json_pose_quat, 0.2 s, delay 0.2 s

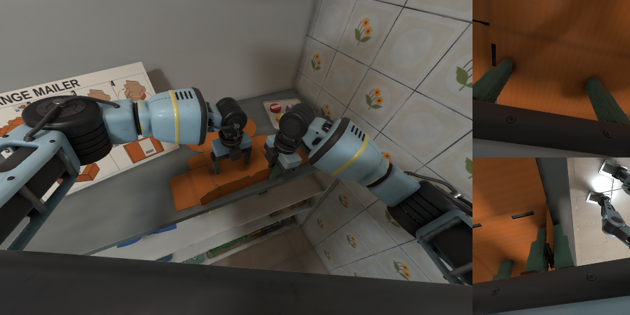R 499 -88 22, -7 15 -99, -89 -46 -1, 8. L 528 45 15, 0 0 -100, 44 -90 0, 99. Base. Head 4 50. Camera 160 5 504, 64 4 -77, 7 -100 0
{"right": {"position": [0.499, -0.088, 0.022], "rotation": [0.047, -0.851, 0.519, 0.069], "gripper": 0.008}, "left": {"position": [0.528, 0.045, 0.015], "rotation": [0.000, 0.974, 0.228, -0.002], "gripper": 0.099}, "base": [0.000, 0.000, 0.000], "head": [0.067, 0.881]}

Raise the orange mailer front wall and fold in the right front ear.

{"right": {"position": [0.500, -0.088, 0.021], "rotation": [0.045, -0.851, 0.518, 0.071]}, "left": {"position": [0.527, 0.047, 0.019], "rotation": [-0.005, 0.974, 0.225, -0.005], "gripper": 0.086}, "head": [0.070, 0.882]}
